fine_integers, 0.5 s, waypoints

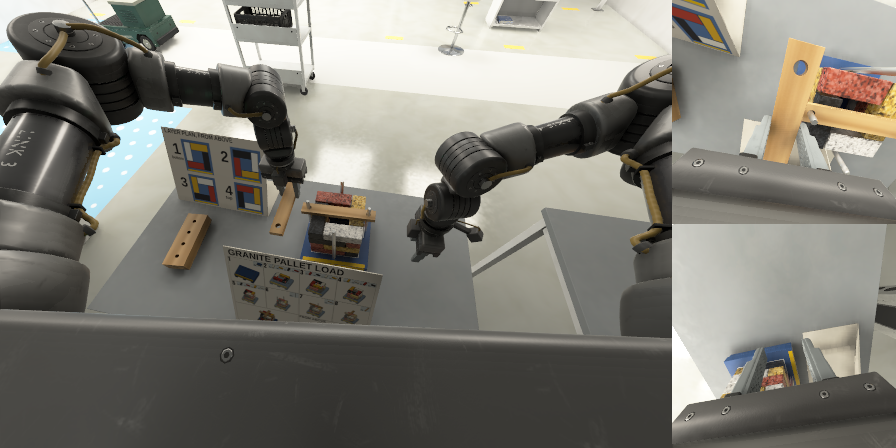R 380 -199 256, 0 1 -100, -99 11 0, 50. L 536 155 280, 0 1 -100, -13 -99 -1, 35. Base. Camera 118 2 798, 52 2 -85, 4 -100 0
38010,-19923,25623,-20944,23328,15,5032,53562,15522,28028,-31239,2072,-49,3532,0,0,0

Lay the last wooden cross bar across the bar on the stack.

38101,-19905,25645,-20983,23362,18,5032,54184,877,27822,-31311,1545,70,0,13,-1,0
